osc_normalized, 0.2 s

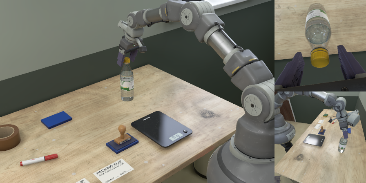R 753 -40 205, 34 3 -94, -9 100 0, 66. Camera -382 841 828, 67 -56 -48, -64 -77 -1

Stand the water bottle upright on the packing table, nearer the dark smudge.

[0.001, -0.001, -0.001, 0.000, 0.000, 0.000, 0.45]
